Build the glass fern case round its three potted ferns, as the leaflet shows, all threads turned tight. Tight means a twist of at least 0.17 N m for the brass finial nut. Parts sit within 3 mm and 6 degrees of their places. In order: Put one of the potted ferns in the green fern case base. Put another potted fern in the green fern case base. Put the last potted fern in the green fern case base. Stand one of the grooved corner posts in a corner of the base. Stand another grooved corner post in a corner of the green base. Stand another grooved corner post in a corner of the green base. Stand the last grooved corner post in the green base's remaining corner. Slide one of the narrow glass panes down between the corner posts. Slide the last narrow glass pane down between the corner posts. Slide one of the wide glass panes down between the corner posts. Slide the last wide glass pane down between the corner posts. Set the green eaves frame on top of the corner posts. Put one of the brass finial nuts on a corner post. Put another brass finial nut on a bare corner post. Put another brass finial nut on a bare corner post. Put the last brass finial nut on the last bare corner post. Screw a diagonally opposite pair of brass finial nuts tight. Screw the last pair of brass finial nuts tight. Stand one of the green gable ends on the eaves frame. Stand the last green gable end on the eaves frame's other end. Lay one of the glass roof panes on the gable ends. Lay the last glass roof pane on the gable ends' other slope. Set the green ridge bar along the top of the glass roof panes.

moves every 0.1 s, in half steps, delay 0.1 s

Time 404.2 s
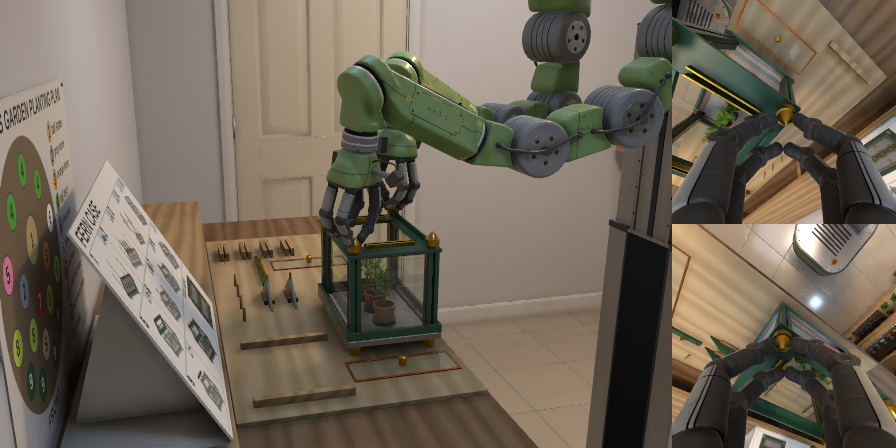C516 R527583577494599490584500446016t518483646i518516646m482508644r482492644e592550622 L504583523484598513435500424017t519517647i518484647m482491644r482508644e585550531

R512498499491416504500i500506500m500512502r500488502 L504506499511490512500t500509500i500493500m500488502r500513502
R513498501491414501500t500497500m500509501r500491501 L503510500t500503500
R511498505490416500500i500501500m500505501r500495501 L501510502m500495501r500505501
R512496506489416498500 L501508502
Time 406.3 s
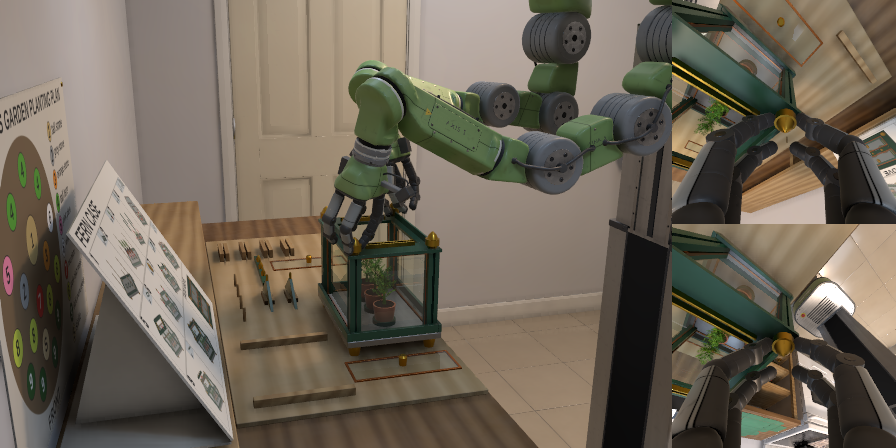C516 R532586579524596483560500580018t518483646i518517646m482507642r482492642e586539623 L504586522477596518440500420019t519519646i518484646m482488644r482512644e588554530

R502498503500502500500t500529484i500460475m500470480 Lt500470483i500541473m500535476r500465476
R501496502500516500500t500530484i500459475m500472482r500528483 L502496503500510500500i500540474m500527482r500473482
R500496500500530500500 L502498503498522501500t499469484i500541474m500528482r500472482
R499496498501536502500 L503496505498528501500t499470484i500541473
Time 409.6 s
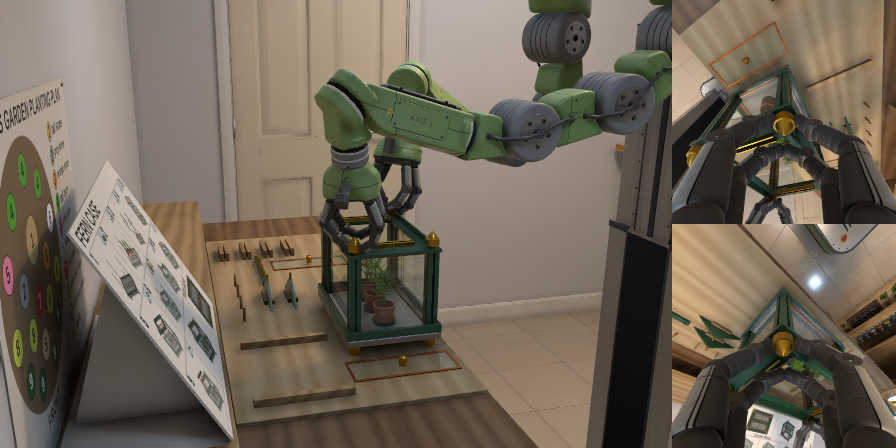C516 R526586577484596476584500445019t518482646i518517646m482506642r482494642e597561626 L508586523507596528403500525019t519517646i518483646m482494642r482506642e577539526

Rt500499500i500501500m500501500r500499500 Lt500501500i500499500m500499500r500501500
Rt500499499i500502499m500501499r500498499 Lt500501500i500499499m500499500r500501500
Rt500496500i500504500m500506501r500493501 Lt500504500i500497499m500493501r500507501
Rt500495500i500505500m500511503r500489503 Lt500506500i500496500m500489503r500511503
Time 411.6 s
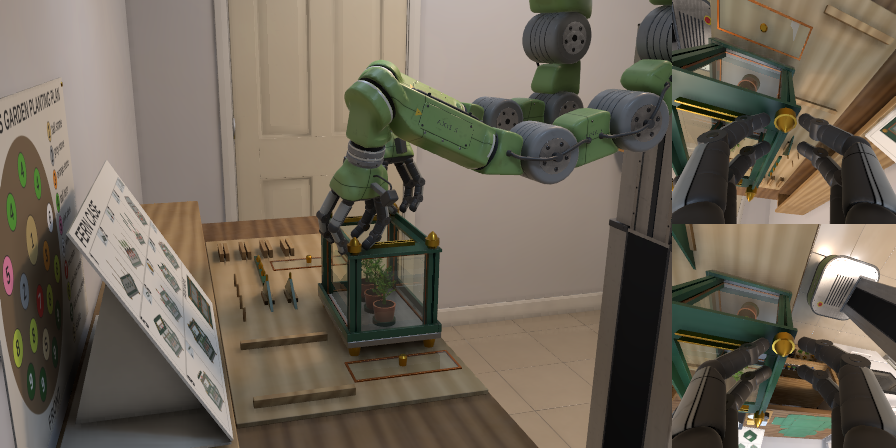C516 R531586578517596477581499558031t518477647i518524646m482524647r482477647e588545624 L505586523485596525415500448031t519523647i518477646m482477647r482524647e585549528

R504498502
L504498502
hold
Rt500503500i500498500m500497500r500503500 Lt500496500i500502501m500503500r500497500
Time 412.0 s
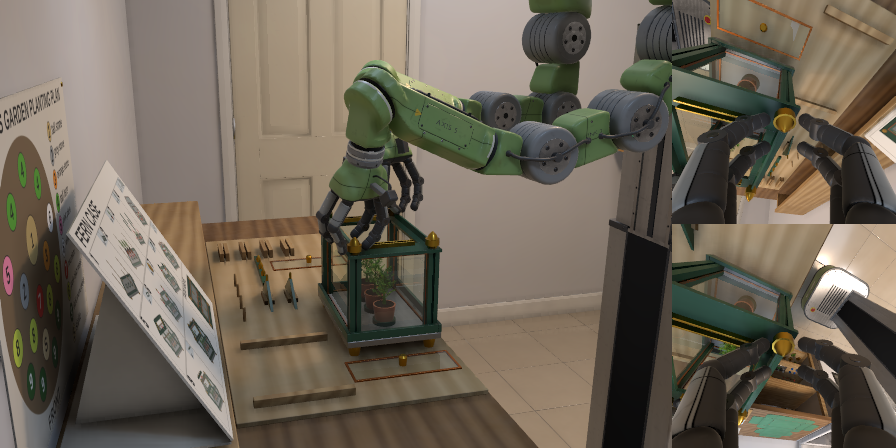C516 R531585578519596478578500563030t518477647i518524646m482524647r482477647e588544624 L505586523485596525415500448031t519523647i518477646m482477647r482524647e585549528

Rt500509500i500492500m500491500r500508500 Lt500491500i500508500m500508500r500491500
Rt500506500i500494500m500494500r500506500 Lt500496500i500506500m500505500r500494500
Rt500505498i500492498m500492497r500509497 Lt500492497i500512496m500511496r500488496
Ri500494497 Lt500481491i500525488m500524488r500476488
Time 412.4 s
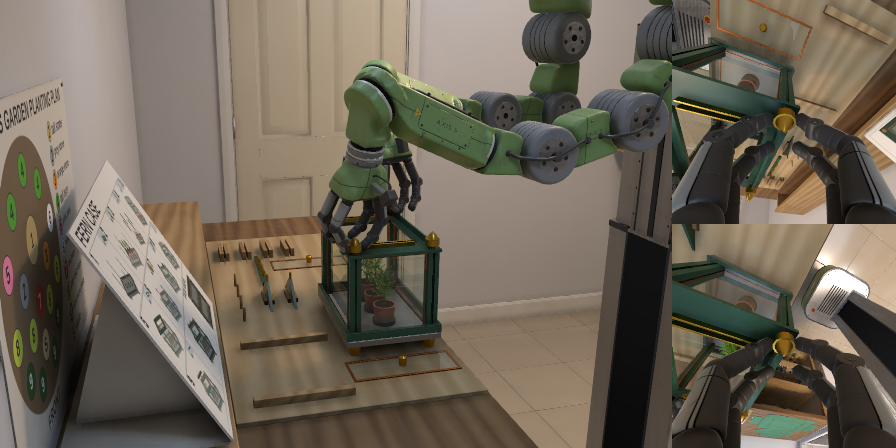C516 R531585578518596478578500563021t518482647i518519647m482516646r482481647e588544624 L505586523485596525415500448021t519519647i518481647m482484646r482516646e585549528

Rt500506498i500490497m500493498r500510497 Lt500471484i500539476m500536477r500464477
R503498500498502501500t500508497i500490497m500494498r500507498 Lt500470483i500540475m500529481
R503498500498514501500t500509497i500489497m500494498r500506498 L506496501498514501500t500468482i500541474m500528482r500472482
R500498500500530500500t500509497i500487496m500495498r500505498e506510505 L507494500498530501500t500469483
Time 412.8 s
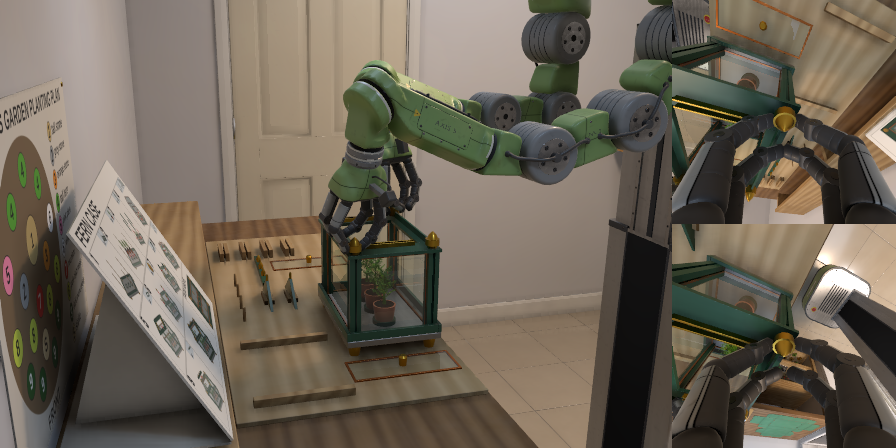C516 R531586578517596476580500560019t518482646i518518646m482509643r482492643e588545625 L504586524486596526412500452015t518516645i518484645m482495640r482505640e585549528

R500498500500536500500t500510497i500486496m500495499r500504499 L510494497500536500500i500540475m500527483
R499498498500538500500t501511496i500485495m500495499r500504499 L511494495500538500500t500471484
R499498498500538500500t501512495i500484494m500494498r500505498 L511496495498538501500
R500498500500536500500t501513495i500483493m500494497r500507497 L510496493497534500500
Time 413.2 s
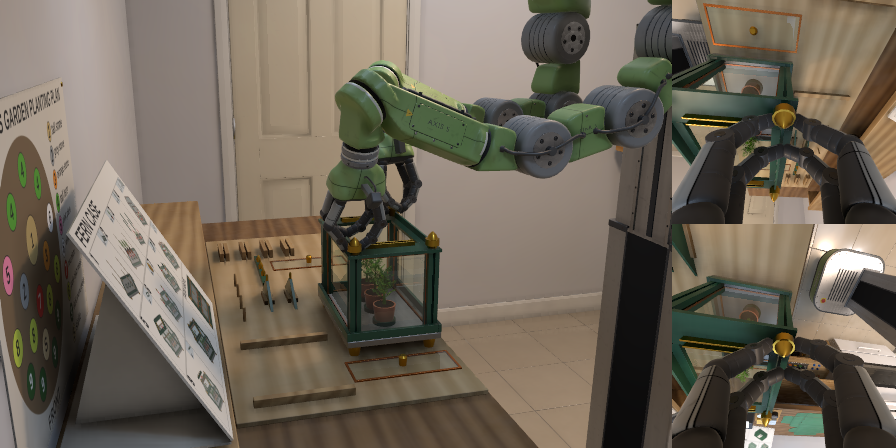C516 R530585577511595472593500536019t518483646i518518646m482506643r482493643e590549626 L505586525492595529403499477014t519515645i518484645m482495641r482505641e582546527

R500498500501522502500t500514494i500481492m500493496r500508496 L510496490497522500500
R502498499501508502500t500515494i500481492m500492496r500509496
Rt500517493i500480491m500491495r500510495 Lt501479487i500533478m500526483r500474483
R503498498i500479491m500490495r500511495 Lt501480489i500531480m500524485r500476485
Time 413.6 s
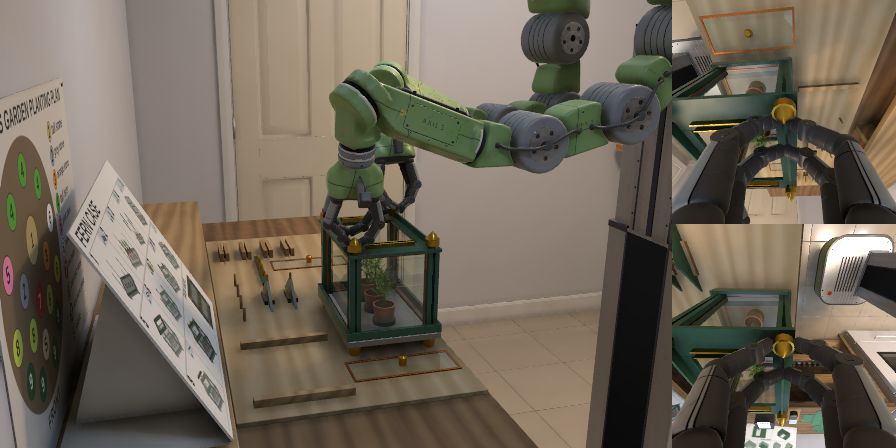C516 R529585578507595471596500526018t518482647i518517646m482506642r482494643e591551626 L506586527495595530401500486003t518509643i518490644m482495641r482505641e581545527

Rt501518492i500478490m500489494r500512494 Lt501481489i500530481m500523486r500477486
Rt501519491i500477489m500488493r500513493 Lt501482490i500529482
Rt501520491i500476489m500486493r500514493 Lt501486493i500523488m500517491r500483491
Ri500474488m500485492r500515492 Lt500495498i500508497m500506498r500494498
Rt500521490i500473487r500516491 L507496478t500501500i500500499m500500499r500500499
Rt500522490m500483491r500517491 Li500500499m500499499r500501499
Rt500523489i500471485m500482490r500518490 Lt501501499i500500499m500499499r500501499
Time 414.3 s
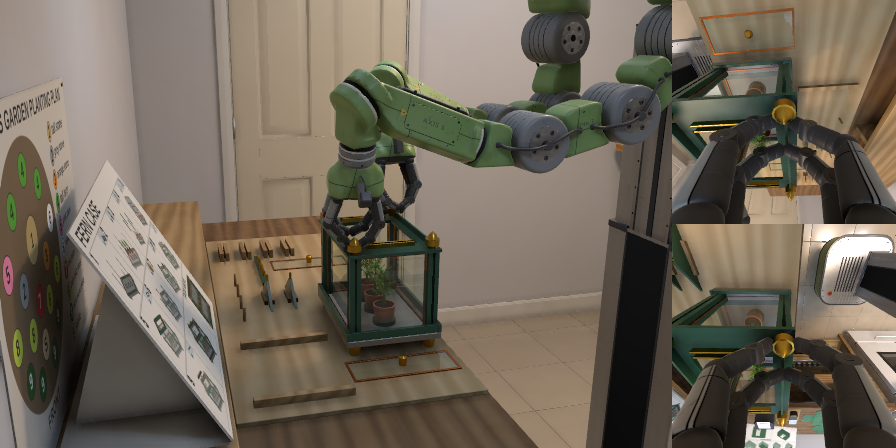C516 R530585577507595471596501527017t518483646i518516646m482505642r482495642e591551626 L506586526495595530401499486010t517512645i518486646m482494642r482507642e581545527

Lt501500499i500501499m500498500r500501500
Rt500524488i500469483m500480488r500520488 Lt501504499i500498498m500494501r500506501
Rt500525488i500468483m500479488 Lt501507500i500496499m500489503r500511503
Rt500525487i500467482m500478487r500522487 Lt502508501i500495500m500488504r500512504
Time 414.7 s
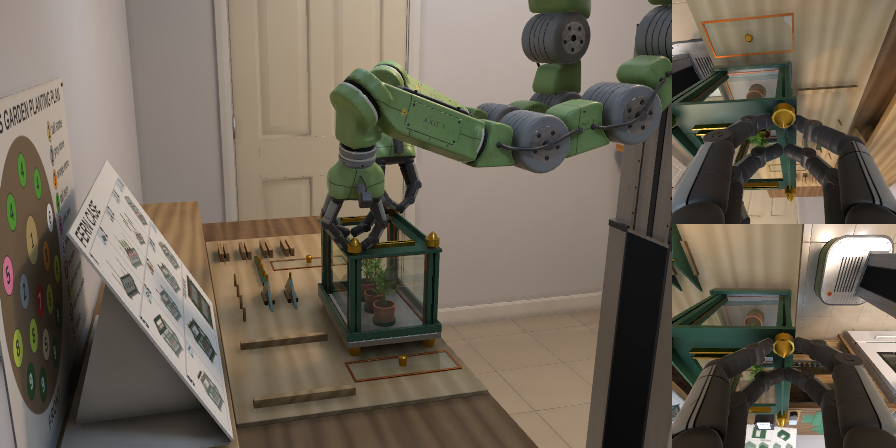C516 R529586577507596472596500526017t518483646i518517646m482505642r482495642e591551626 L506586524495596529401500486021t517518645i518481646m482489642r482511642e581544527

Rt500526487i500465481m500477486r500523486 L504498499500502500500i500495501m500490504r500510504
Rt500527486i500464480m500477485r500524485 Lt500502501i500497501r500506502
Ri500463479m500476484r500525484 Li500499501m500497501
Rt501528485i500462478m500475483r500525483 Lm500498500r500502500
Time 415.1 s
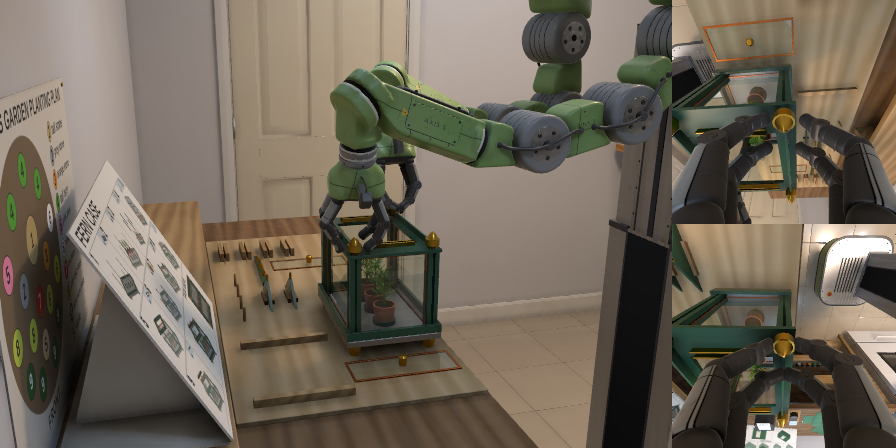C516 R529586577507596472596500526017t518484646i518517646m482505642r482495642e591551626 L506586524496596529401500487032t519524646i518476646m482478646r482522646e581544527

Rt501529484i500461476m500474482r500526482 L504496499500498500500
L504498499500494500500m500499500
Rt500530483i500460475m500472481r500528481 L503498500500482500500
R503498500t499531483i500459474m500471480r500529480 L500498500500470500500
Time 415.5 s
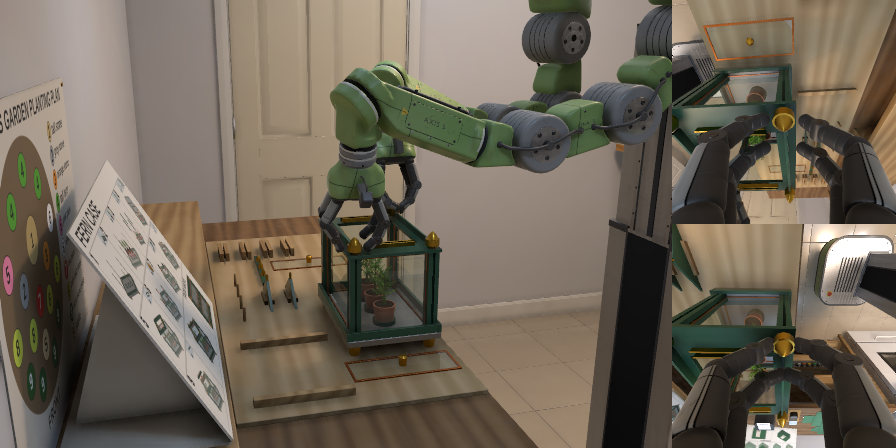C516 R529586577507596472596500526016t519484646i518517646m482505642r482495642e591551626 L506586524495596529401500485031t518523646i518476647m482477646r482523646e581544527

L500498500500474500500
L503498500500480500500
L500498500501466502500
L499498498501450502500
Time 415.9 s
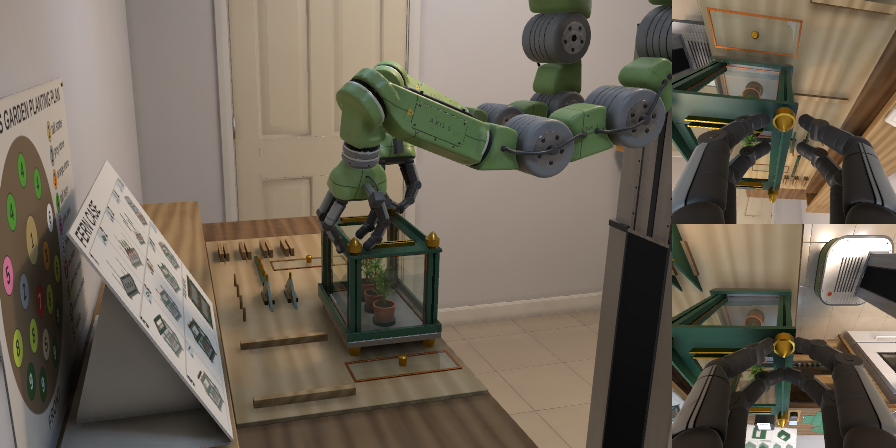C516 R529586577507596472596500526016t518484646i518517646m482505642r482495642e591551626 L505586524490596528406500467031t518523646i518476647m482477646r482523646e583546527

L500498500500464500500
hold
hold
hold
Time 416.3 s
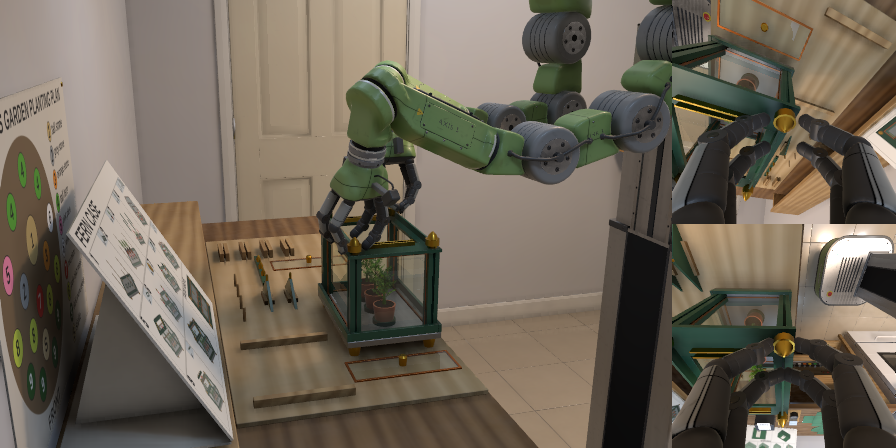C516 R529586577507596472596500526016t518484646i518517646m482505642r482495642e591551626 L505586523484596524416500445031t518523646i518477647m482477646r482523646e586549528

L502496503t500495500i500506500m500505500r500495500
Lt500489500i500511500m500510500r500489500
Lt500497499i500506498m500505499r500495499
Lt500488495i500518492m500518493r500482493
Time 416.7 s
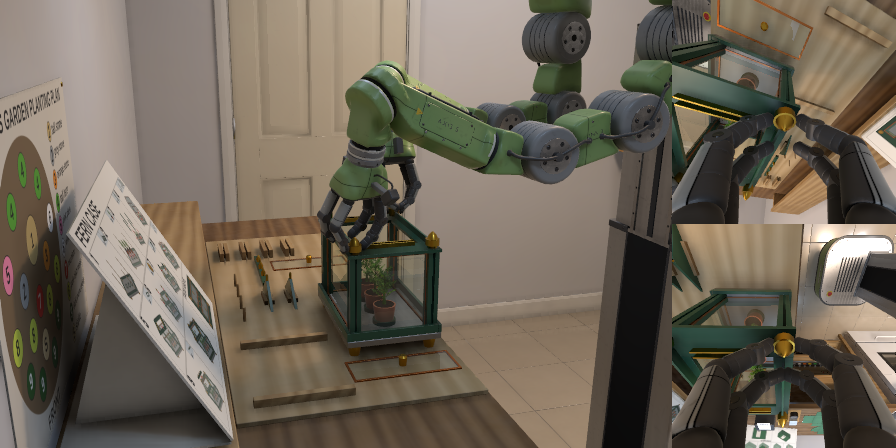C516 R529586577507596472596500526016t518484646i518517646m482505642r482495642e591551626 L504585523484596525416500445021t518519647i518482647m482483646r482517647e586549528

Lt500483492i500525488m500522489r500478489
Li500523489r500482491
R503498500500508500500 L504496499500508500500t500482492i500525489m500513494r500487494
R500498500500524500500 L506496501500522500500t500482493m500512495
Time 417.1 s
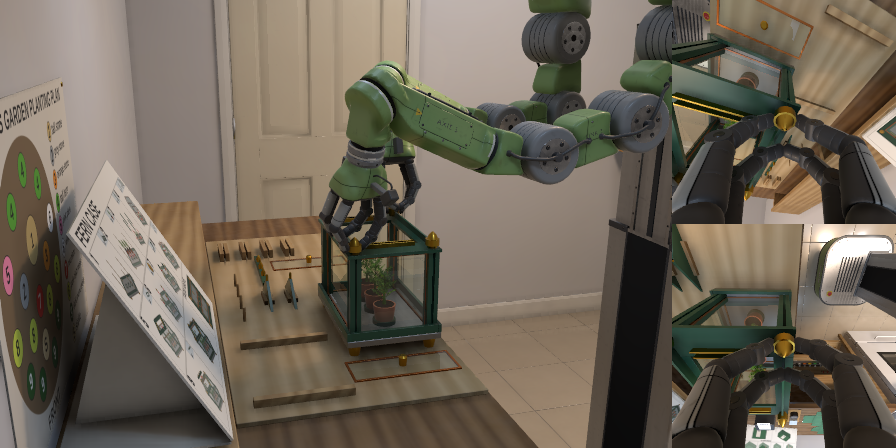C516 R529586577507596471597500524016t518484646i518517646m482505642r482495642e592551626 L504586524484596525415500447018t518517646i518484645m482494641r482506641e586549528

R500498500500534500500 L506496501500534500500
R500498500500536500500 L506496501500538500500t500480492i500529486m500516492r500484492
R500498500500538500500 L507496500498538501500t500478489i500534482m500520488r500480488
R500498500500538500500 L509496499498538501500t500476487i500538477m500524485r500476485
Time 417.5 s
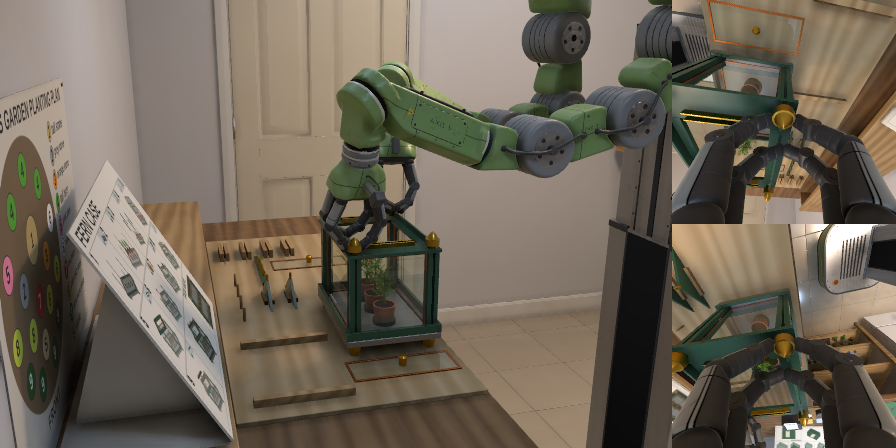C516 R528586577499596470600500498016t518484646i518517646m482505642r482495642e594555627 L505586525491595528404500471016t518515645i518483646m482495642r482505642e583546527

R500498500500528500500 L509496496500530500500t500474486i500542474m500527482r500473482
R502496499501514502500 L507496495500516500500t500473485i500543472m500528481r500472481
hold
Li500538475
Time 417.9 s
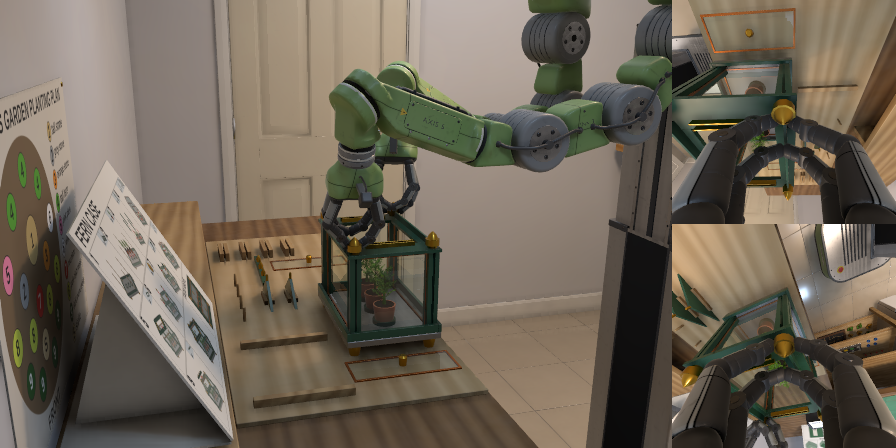C516 R528586578495595471599500485016t517484646i518517646m482505642r482495642e595557627 L505586527495595530401500484002t518508643i518490644m482495641r482505642e581544527

Lt501481489i500532479m500526483r500474483
Lt501483490i500531481m500524485r500476485
Lt501484491i500529482m500523486r500477486
Lt500491496i500516492m500512494r500488494
Lt500499500i500501500m500501500r500499500
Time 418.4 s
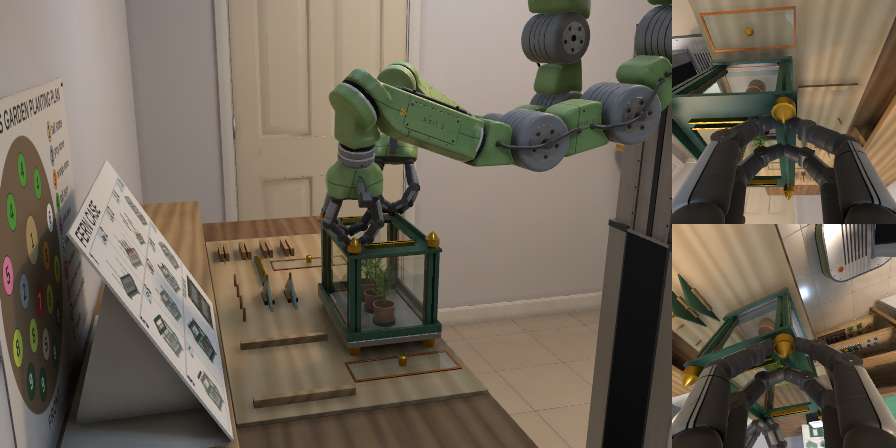C516 R528586578495595471599500485016t517484646i518517646m482505642r482495642e595557627 L505586527495595530401500484003t518509643i518490645m482495642r482505642e581544527

Lt500501500i500499500m500499500r500501500
Rt502530483i499458473 L506498481t501501499i500500499
Ri499458473 Lt501501498i500501498m500499499r500501499
Ri499458473 Lt501500499i500502498m500498500r500502500
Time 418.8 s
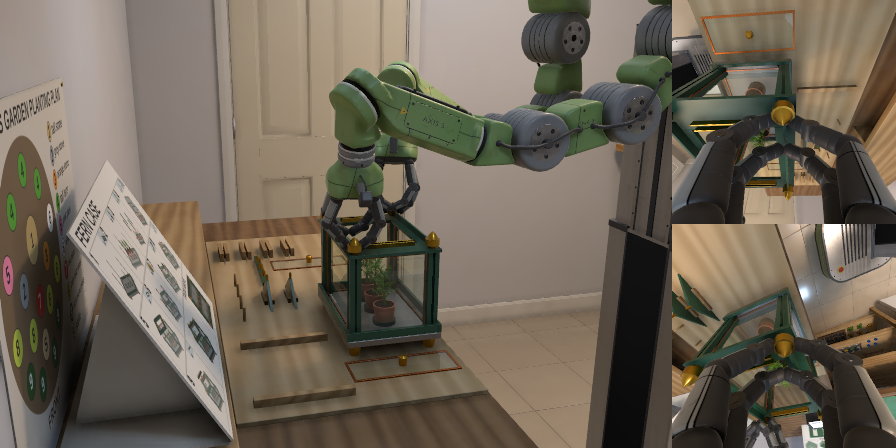C516 R528586577495596471599500485016t518484646i518517646m482505642r482495642e595557627 L505586526495595530401500484014t517513644i518483646m482493642r482507642e581544527

Ri499459473 Lt501507500i500496499m500490502r500510502
Rt500530483i499458473 Lt501510501i500495499m500488503r500512503
Ri499458473 Lt501510502i500495500m500488503r500512503
Ri499459473 Lt500504502
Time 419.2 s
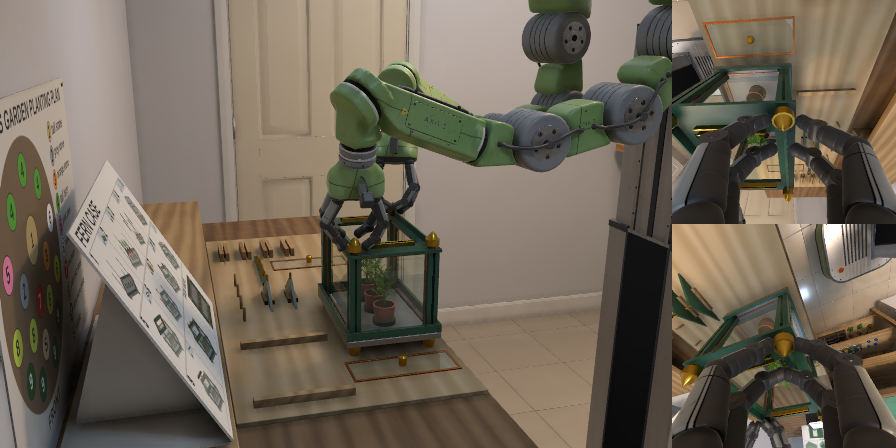C516 R528586577495596471599501485016t519484646i518517646m482505642r482495642e595557627 L506586524495595529401500484030t518523645i518478645m482482645r482518645e581544526

Lt500500501i500498501m500495502r500505502
Li500500501
hold
L503498500500498500500
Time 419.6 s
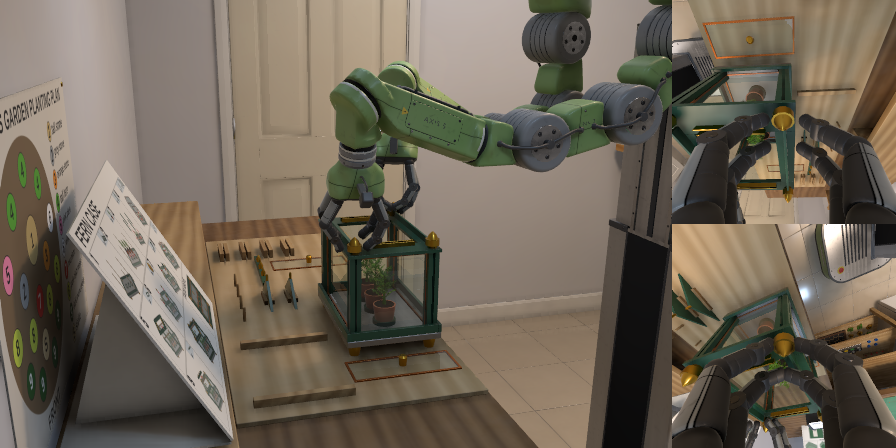C516 R528586577495596471599501485016t518484646i518517646m482505642r482495642e595557627 L506586524495596529401500484032t518524646i518476647m482477647r482523647e581544527

L503498500500488500500
L503498500500474500500
L502498499500474500500
R503498500 L503498500500484500500
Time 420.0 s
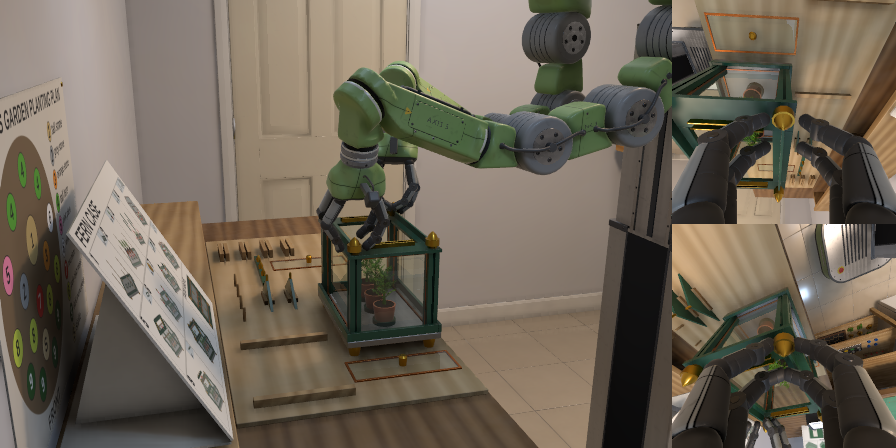C516 R528586577495596471599501485016t518484646i518517646m482505642r482495642e595557627 L505586524491596528404500471031t518524646i518476647m482477647r482523647e583546527

L500496500500480500500
L499498498500458500500
L499498498500456500500
L503498500500476500500
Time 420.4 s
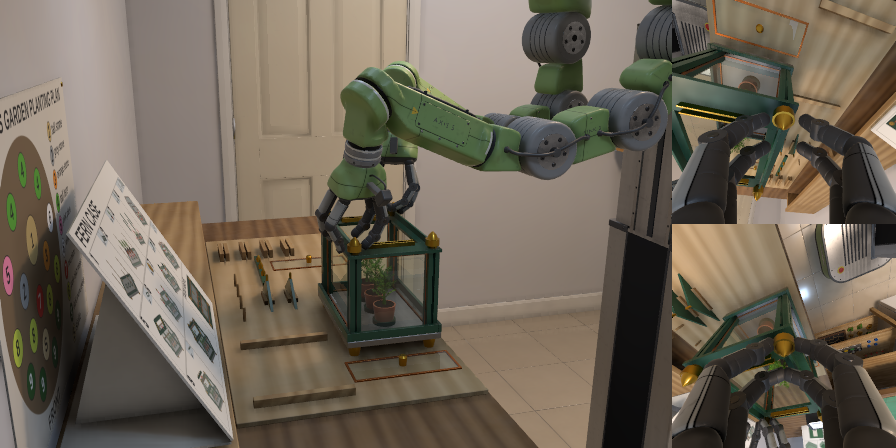C516 R528586577495596471599501485016t518484646i518517646m482505642r482495642e595557627 L504585523485596525415500448031t518524646i518477647m482477647r482523647e585548528

L502498503
hold
Li500499500
Lt500495500i500505500m500506500r500494500
Lt500489500i500511500m500511500r500489500
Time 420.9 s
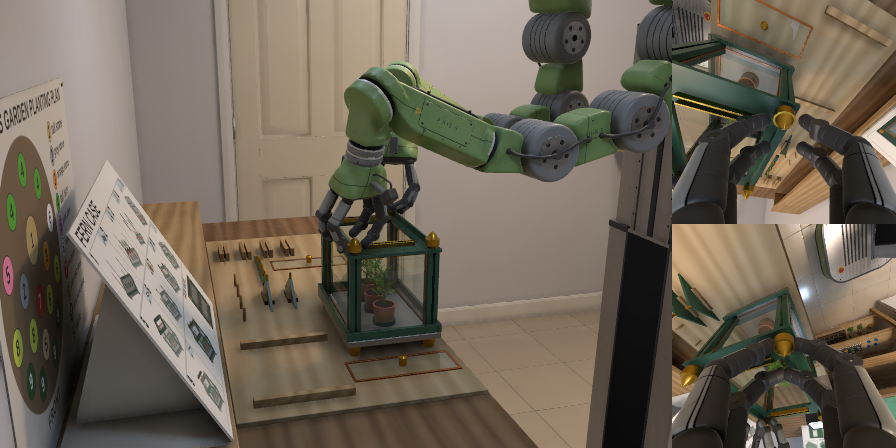C516 R528586577495596471599501485016t518484646i518517646m482505642r482495642e595557627 L504585523484596525416500446030t518523646i518477646m482477647r482523647e585548528

Lt500497499i500506498m500506498r500494498
Lt500487495i500519492m500519492r500481492
Lt500476488i500534481m500531482r500469482
Lt500470483i500541474m500536476r500464476
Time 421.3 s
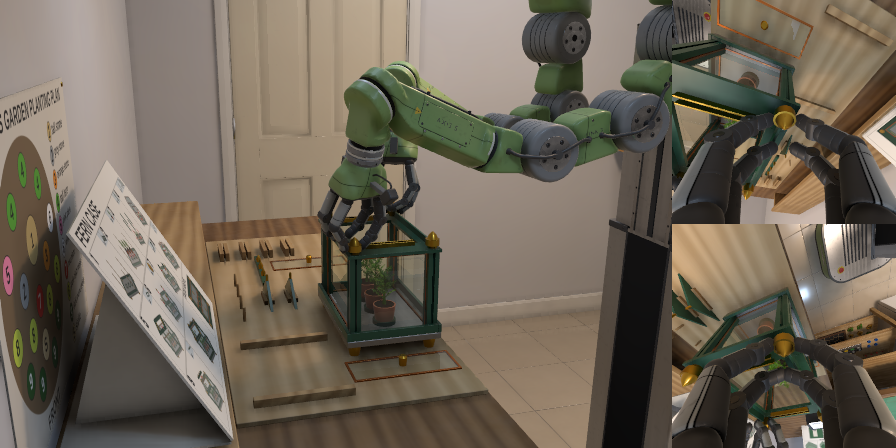C516 R528586577495596471599501485016t518484646i518517646m482505642r482495642e595557627 L504586524484596525416500446018t518517646i518484646m482493642r482507642e585548528

R501498502500510500500 L504498499498508501500m500528481r500472481
R500496500500524500500 L508498497498524501500t500470484i500541474m500529481r500471481
R498496501500534500500 L509498496500534500500
R498498501500538500500 L509498496500538500500
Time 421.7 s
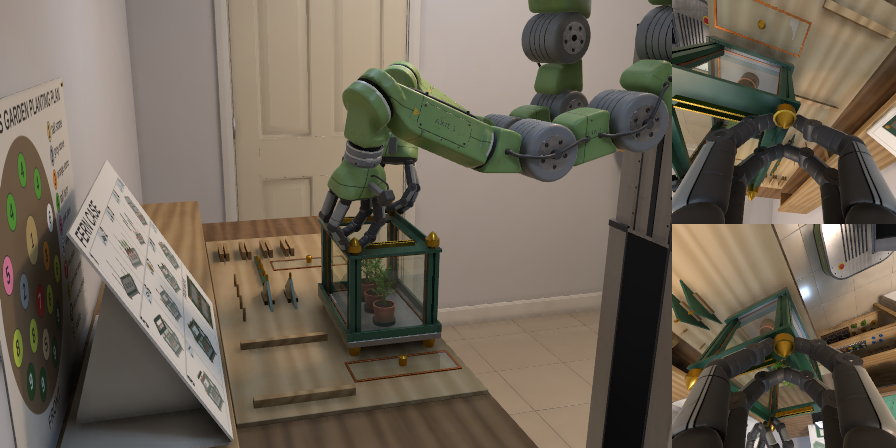C516 R527586577492596472597500474016t518484646i518517646m482505642r482495642e595558627 L504586525487595527410500456014t518515645i518485645m482495641r482505641e584547528

R498498501500538500500 L510498493497538500500
R498496501501538502500 L511498492497538500500
R498496501501530502500 L510498490499530498500
R500498500500516500500 L507496483497514500500t501478486
